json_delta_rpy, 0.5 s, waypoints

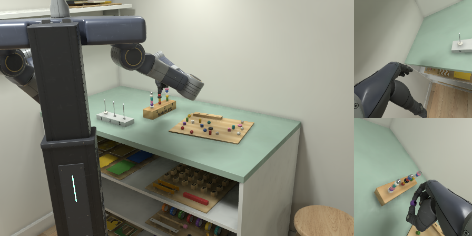R 552 -381 154, 3 -2 -100, 95 -31 4, 5, tips 18 32 106, 18 60 108, 6 44 65, -10 42 57, -22 41 52. L 496 182 218, 0 0 -100, -100 0 0, 96, tips 15 12 123, 21 -106 124, 4 -106 125, -13 -107 122, -28 -104 102. Base. Camera -1185 -183 683, 92 -15 -36, -17 -99 -2

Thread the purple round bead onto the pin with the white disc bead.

{"right": {"position": {"x": 39.2, "y": 112.9, "z": 6.5}, "rotation": {"roll": 0.3, "pitch": 0.2, "yaw": 6.5}, "grip": 0.02, "thumb": {"thumb_x": -0.1, "thumb_y": 1.9, "thumb_z": -0.5}, "index": {"index_x": 0.5, "index_y": -3.6, "index_z": -2.1}, "middle": {"middle_x": 0.0, "middle_y": 0.2, "middle_z": 0.6}, "ring": {"ring_x": 0.7, "ring_y": -0.5, "ring_z": 0.4}, "little": {"little_x": 0.6, "little_y": -0.5, "little_z": 0.6}}, "left": {"position": {"x": -0.2, "y": 0.8, "z": 0.0}}, "base": {"forward": 0.6, "left": 0.3, "turn_left": 0.0}}
